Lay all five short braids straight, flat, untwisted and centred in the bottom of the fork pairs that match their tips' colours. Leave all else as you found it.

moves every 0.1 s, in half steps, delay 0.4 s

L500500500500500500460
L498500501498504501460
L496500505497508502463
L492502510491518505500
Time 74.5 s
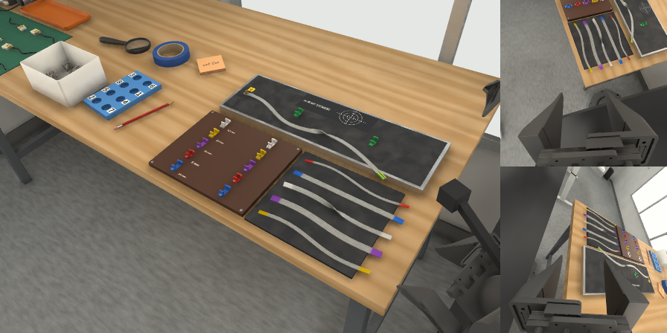C545 R610641403424552462435442550075 L549628326473582550576486563075

L488502514485530506500
L482504520478544510500
L476506526472556516500
L471510533470564520500
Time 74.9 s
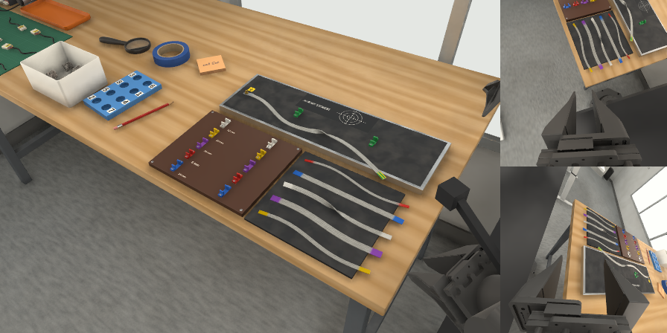C545 R610641404424552462435442550075 L548628326475583550579487560027

L469514537471568522500
L471516541472570523500
L473520541471572522500
L475522545472572523500
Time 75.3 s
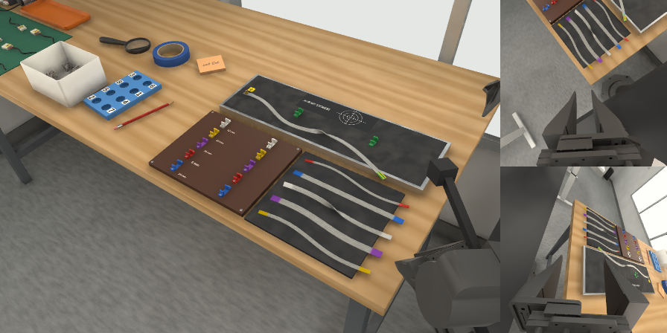C545 R610641404424552462435442550075 L545629330484588544594500534027

L477526548475572524500
L481528551476572526500
L487530552476572526500
L492534553477572528500
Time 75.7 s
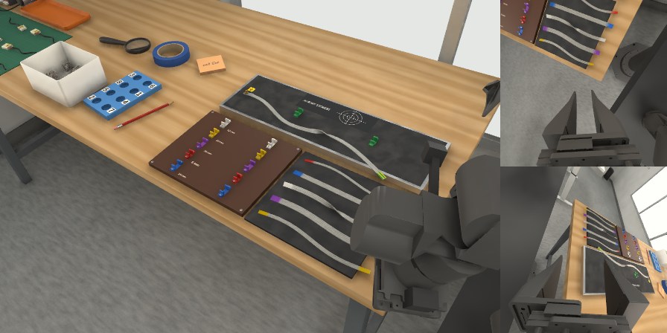C545 R610641403424552462435442550075 L541632338490594533598516486027

L499536554479570527500
L507540554480570528500
L515544556481570527500
L524546556482570529500
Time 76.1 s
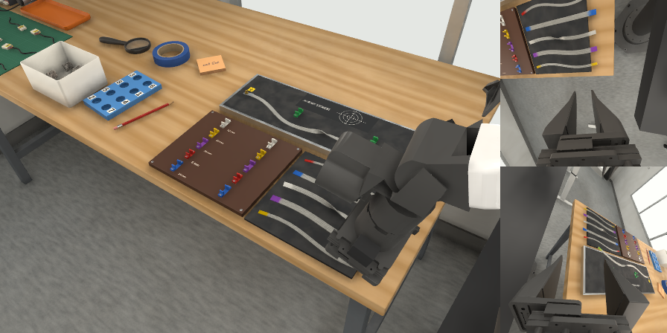C545 R610641404424552462435442550075 L537638347487597523575524439027

L534548554483570531500
L541550550483570531500
L546552547485568530500
L554556545486568531500
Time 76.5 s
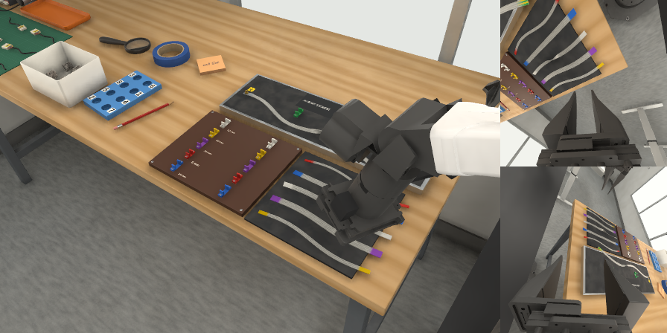C545 R610641403424552462435442550075 L539646357479596518534524409027

L565560543487566533500
L565556538490558529500
L561550532491550524500
L546538524492538518500
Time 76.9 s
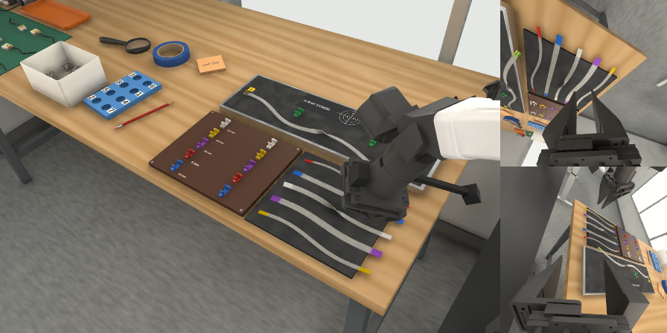C545 R610641403424552462435442550075 L548656368467592521480515403027

L535528516496526514500
L519516509498514508500
hold
hold
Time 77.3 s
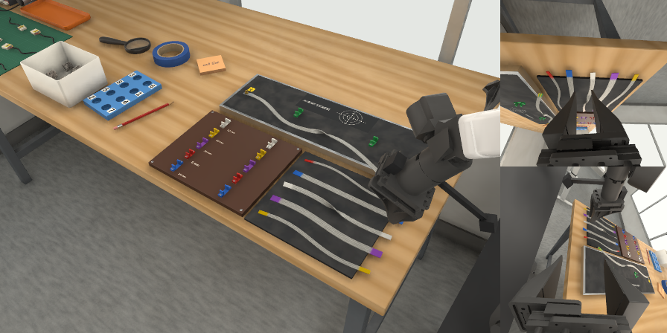C545 R610641404424552462435442550075 L559666375461588527447503415027

L500502500
hold
L497504502
L494510506498500501500
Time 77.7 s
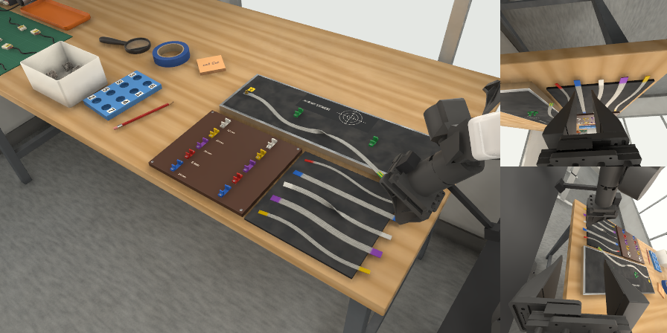C545 R610641404424552462435442550075 L562668376460587529442500419027

L495520512496500500500
L496528516497502499500
L499528517497502499500
L499524517499502498500
L498518513499502498500
hold
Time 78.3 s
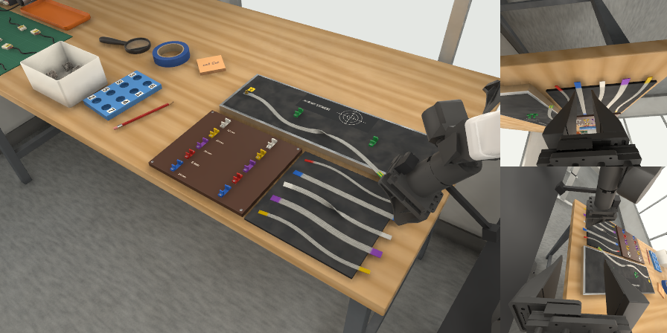C545 R610641403424552462435442550075 L562670377460587528442499419027

hold
L501502502500500500482
hold
hold
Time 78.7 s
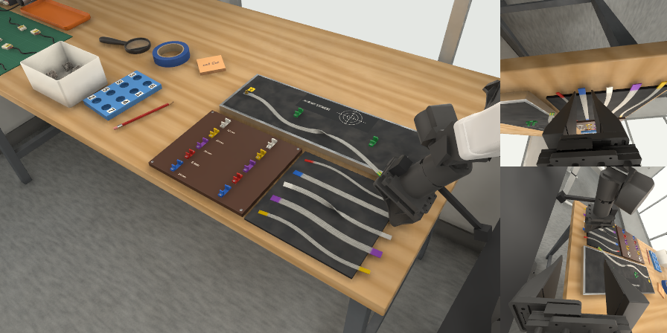C545 R610641403424552462435442550075 L561674379461588527441499419027

L499502498500500500497
hold
hold
hold
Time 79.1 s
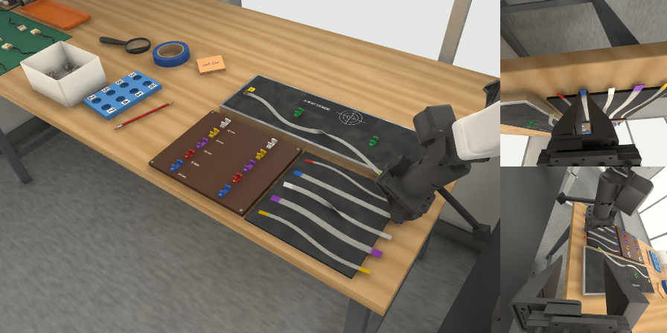C545 R610641404424552462435442550075 L561675380461588527441499419010

L498492501
L497478502
L494456506502500503506
L489434509504500507500
L484418512505500509500
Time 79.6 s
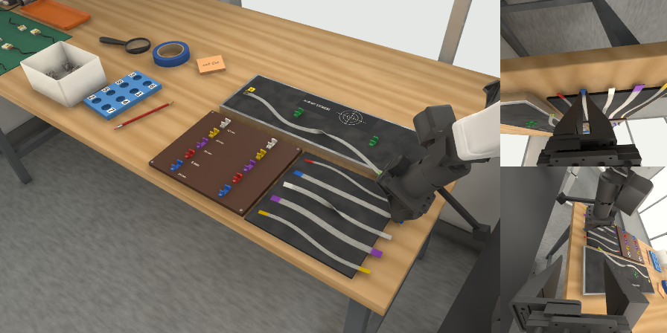C545 R610641404424552462435442550075 L561675380461588527441499419007

L480410514506502510496
L470408520509500511500
L456404528511500514500
L445402537512500516500
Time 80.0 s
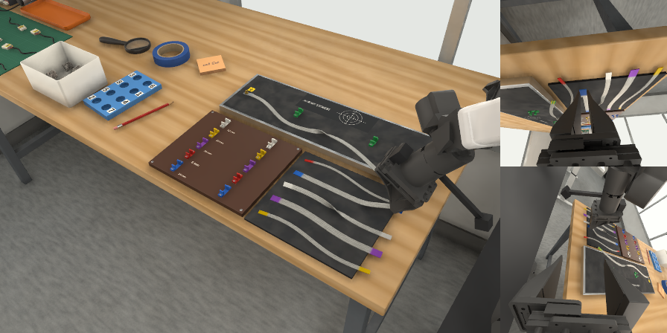C545 R610641404424552462435442550075 L560666381458586529441499419013

L441406542513500518500
L438418544514500520500
L436432545515500521500
L438448544515500521500
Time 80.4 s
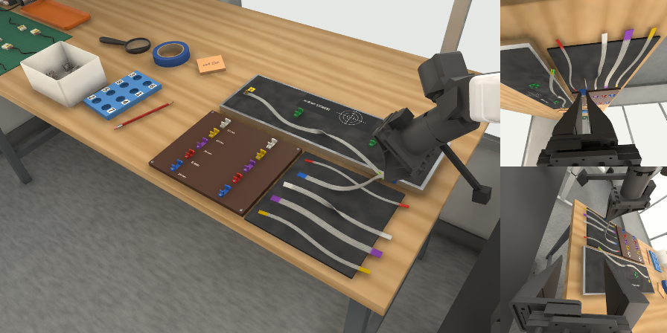C545 R610641403424552462435442550075 L553648386452581534441499419008

L446462539513500518500
L464474526508500514500
L482486513
hold
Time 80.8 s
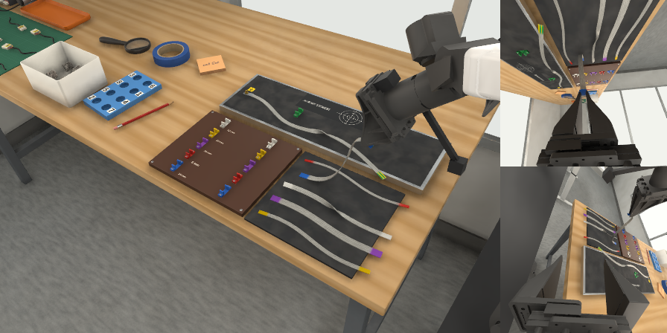C545 R610641404424552462435442550075 L540633395441569542441499419008

hold
hold
hold
hold
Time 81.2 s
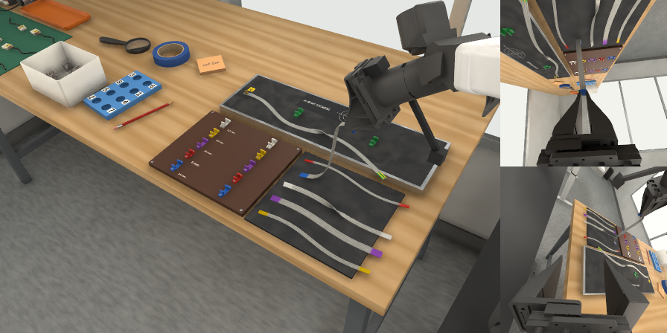C545 R610641404424552462435442550075 L536630398437564544441498419008

hold
L487490510504500502500
L476480519505500501500
L467470527506502503500
L458462532508502505500
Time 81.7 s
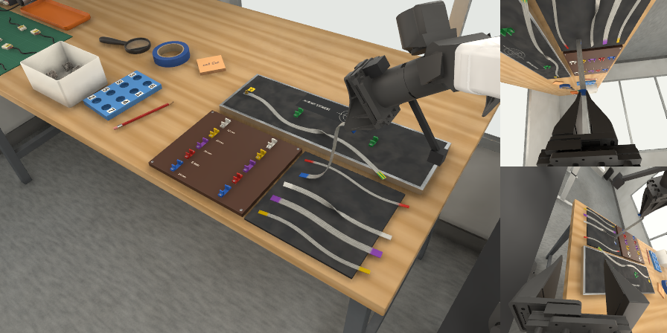C545 R610641404424552462435442550075 L536630398437564544441498419008

L443454534507500508500
L429446533507500508500
L419448527508500509500
L409456519508500509500
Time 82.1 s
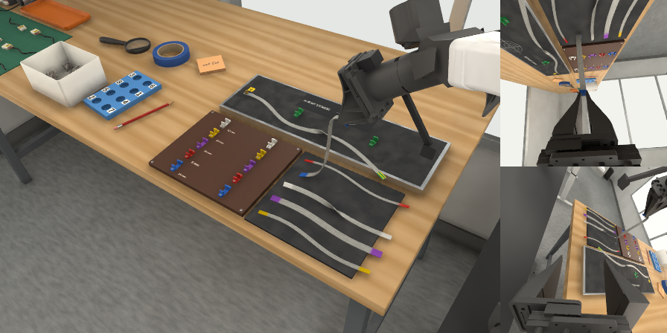C545 R610641403424552462435442550075 L532627401437563546441500419008

L397470514508500509500
L387480509509500511500
L375484504510500513500
L366484500510500513500
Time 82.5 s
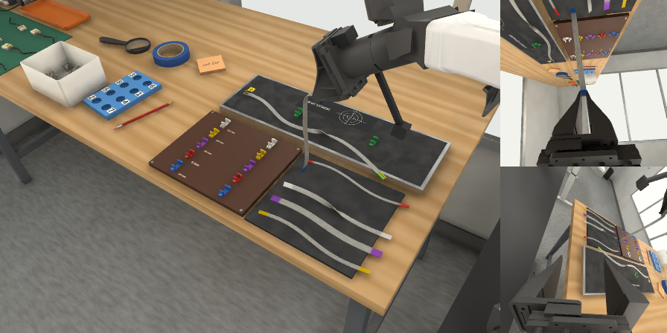C545 R610641403424552462435442550075 L520618406434557549441500419008

L360488506510498513500
L362494514510498513500
L371498521510500513500
L384498524510500513500
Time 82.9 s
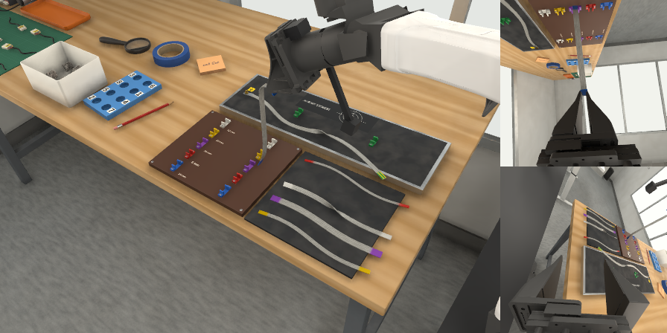C545 R610641403424552462435442550075 L499613408430550551441500419008

L400496527509500511500
L415496529506500510500
L432498534506500510500
L446504534505500509500
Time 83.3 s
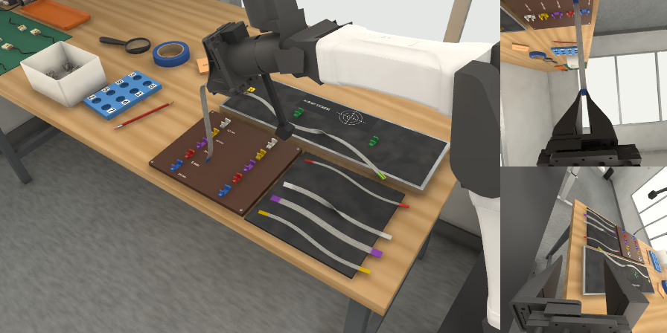C545 R610641403424552462435442550075 L474612409426541553442501419008

L459518529506500506500
L469532526
L481544516502500503500
L491546508
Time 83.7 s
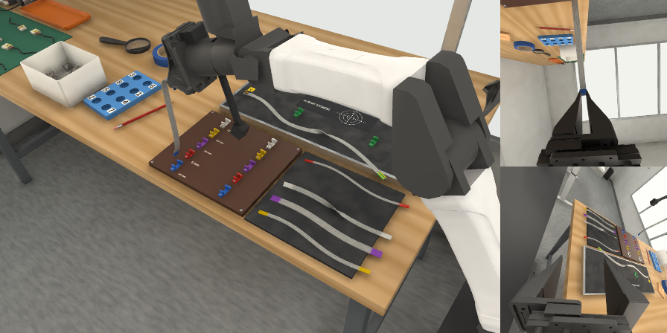C545 R610641404424552462435442550075 L457612415423534555442500419008

L496542500501500502500
L503540498499500498500
L513538495497502495500
L519536489494502490500
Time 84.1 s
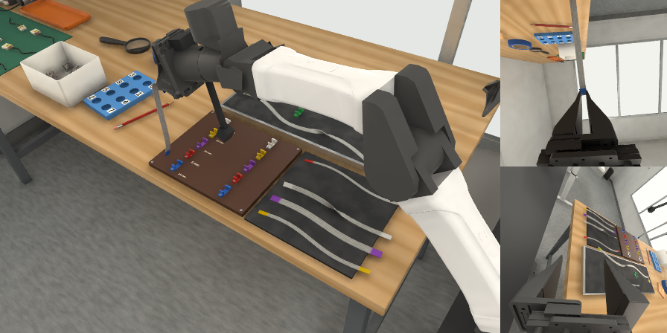C545 R610641404424552462436442550075 L451617419423531555442500419008

L531534482490502487500
L539532472487500482500
L544534465485500479500
L548534463484500477500
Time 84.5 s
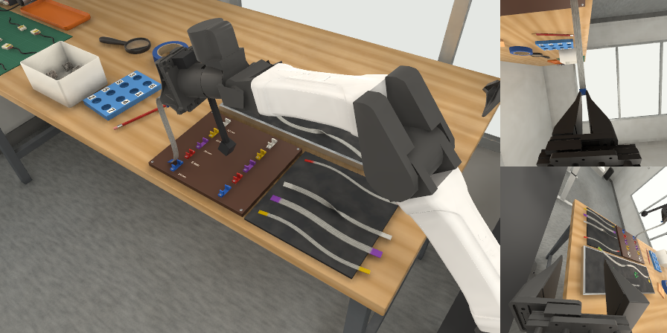C545 R610641403424552462435442550075 L452625419423532555442500419008

L545536466486500480500
L538536473488500484500
L528530481491500489500
L519522489493500492500
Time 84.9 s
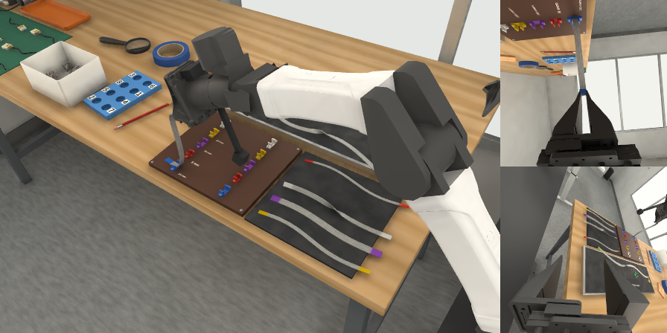C545 R610641404424552462435442550075 L458632414428544553441500419008

L510510494
hold
L503500501
hold
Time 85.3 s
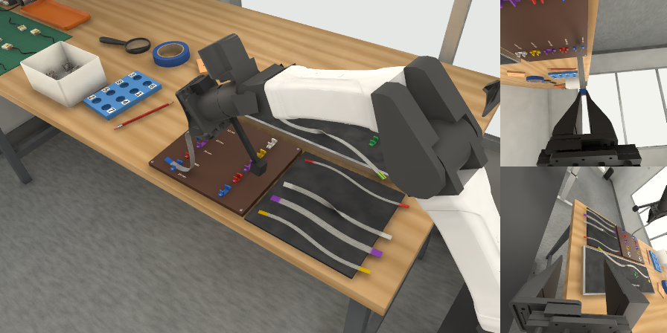C545 R610641403424552462435442550075 L465638409433556548442500419008

hold
L506508494500500496500
L513518490498502492500
L522530487493502488500
L528536484490502487500
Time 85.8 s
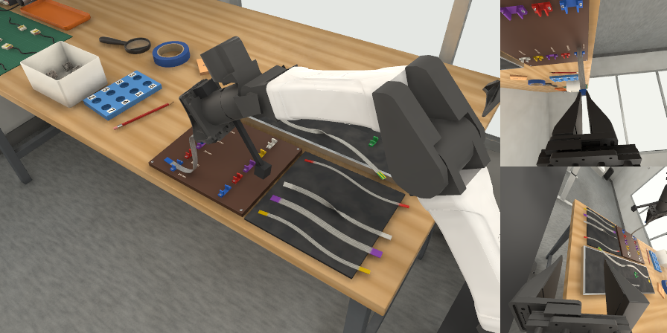C545 R610641404424552462435442550075 L467640408434558547441500419008

L528538481491502489500
L529540483492502491500
L528538484494500490500
L527538486495500491500
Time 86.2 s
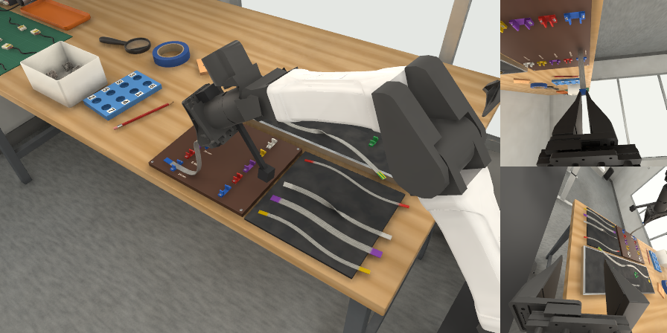C545 R610641404424552462436442550075 L469643406437562547441501420008

L526538485495500491500
L527538482492500491500
L524536481491500489500
L520532483491500489500
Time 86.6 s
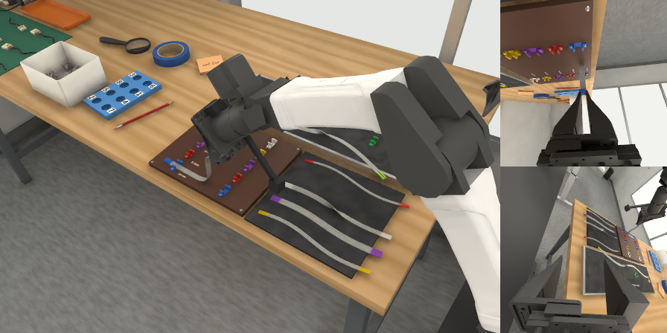C545 R610641404424552462435442550075 L474651403442569544440500420008

L516526488494500490500
L511520491496500493500
hold
hold
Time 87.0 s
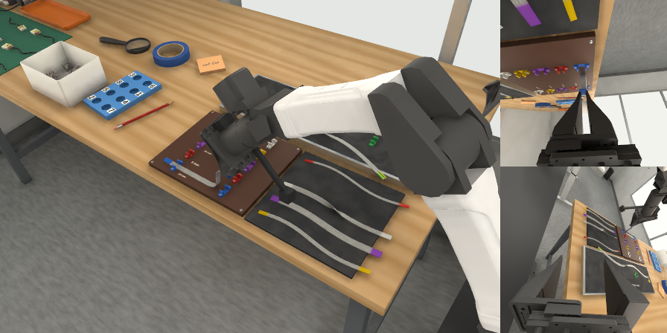C545 R610641404424552462435442550075 L479658400447574540440500420008

hold
L505512497498500497500
L510522494497500495500
L514528489496500493500
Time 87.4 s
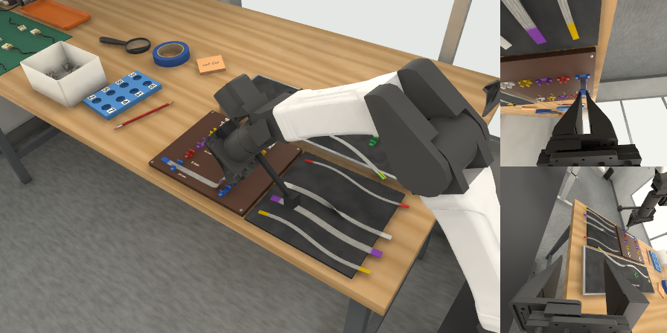C545 R610641404424552462435442550075 L481661398450578538440500420008

L513532487495500491500
L512532488491498489500
L511532487488498484500
L510526489487500482500
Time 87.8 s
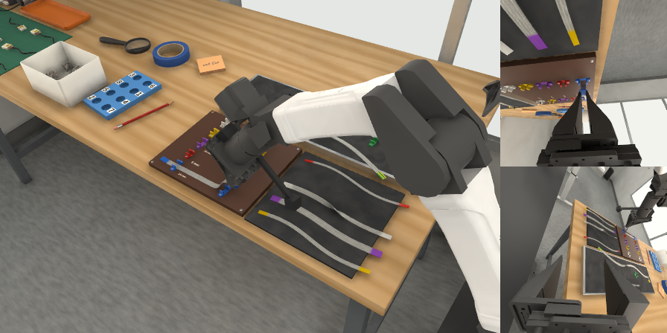C545 R610641403424552462435442550075 L482664397451579537440500420008

L508522493488500484500
L506516494488500484500
L505514492488500484500
L506510494490500487500
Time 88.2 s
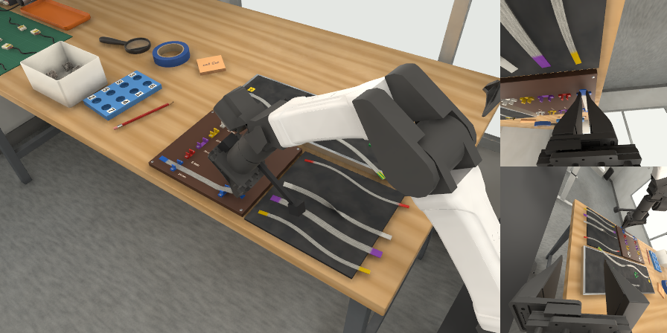C545 R610641403424552462435442550075 L484670395458585532441501420008

L505508497492500491500
hold
hold
hold
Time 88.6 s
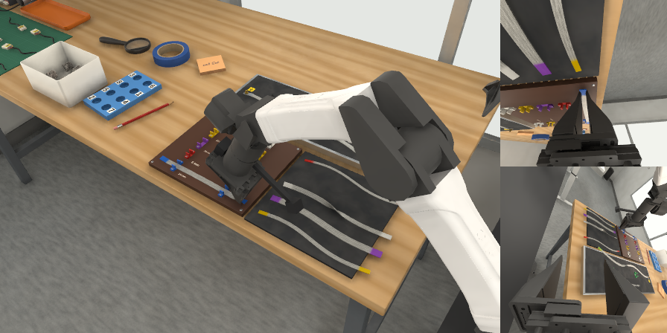C545 R610641404424552462435442550075 L485672394467591525441501420008

L504510495499500498521
L506508494
L519488496
L533464497
L540446486
